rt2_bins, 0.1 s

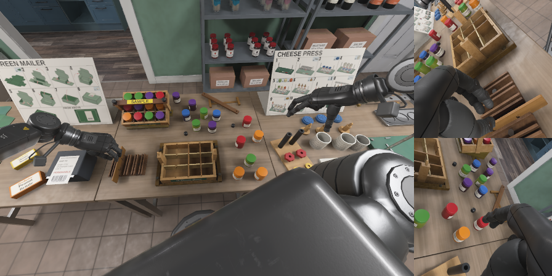R 198 -474 1073, 0 0 -100, 89 45 0, 96, tips 15 -12 123, 23 106 124, 6 106 125, -10 40 67, -21 39 60. L 473 174 902, -3 -7 -100, 39 92 -7, 10, tips 15 -35 124, 24 -60 126, 6 -59 125, -10 -40 66, -22 -39 59. Base. Head -27 56. Camera 54 -33 1458, 50 -25 -83, -45 -89 0

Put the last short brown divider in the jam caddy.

0 128 128 128 128 128 128 0 128 128 128 128 128 128 128 128 128 128 128 128 128 128 128 128 128 127 128 128 128 230 128 128 128 128 128 128 128 128 128 128 128 128 128 128 128 128 128 128 128 128
